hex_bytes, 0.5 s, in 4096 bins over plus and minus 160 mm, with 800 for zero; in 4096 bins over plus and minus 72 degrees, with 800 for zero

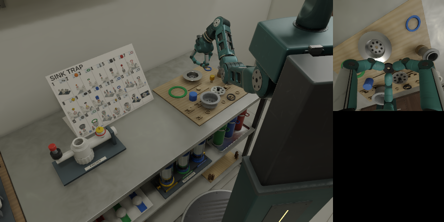R 183 678 1098, 0 100 0, 95 0 -30, 21, tips 0 -19 136, 17 10 136, -16 10 136. Base. Camera 783, -1 68 73, 100 2 0

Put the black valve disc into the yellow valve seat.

3314BC765802801768F4A800800800800800800800800800800800800
